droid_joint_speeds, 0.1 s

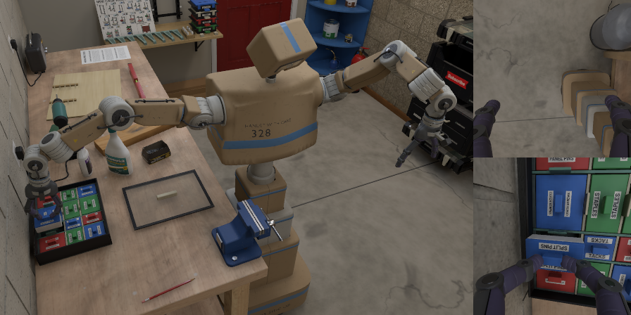R joints -18 115 -61 47 -18 57 -6, 116 -845 988, 0 -15 -99, -3 99 -15, 20, tips 0 -19 145, 0 17 146. L joints 142 20 -145 67 -83 54 -153, 440 356 1147, 0 0 -100, 0 -100 0, 126, tips 0 75 146, 0 -74 147. Torso joints 500. Base. Camera 1157 -598 1965, -72 30 -63, 36 93 2

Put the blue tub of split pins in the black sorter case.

[-0.10, -0.15, 0.08, -0.04, 0.05, -0.11, 0.02, 0.96, 0.000, 0.000, 0.000, 0.000, 0.001, 0.010, 0.00, 0.00, 0.00, 0.00, 0.00, 0.00, 0.00, 0.00, 0.000, 0.000, 0.000, 0.000, 0.000, 0.000, 0.000, 0.000, 0.000, 0.00]
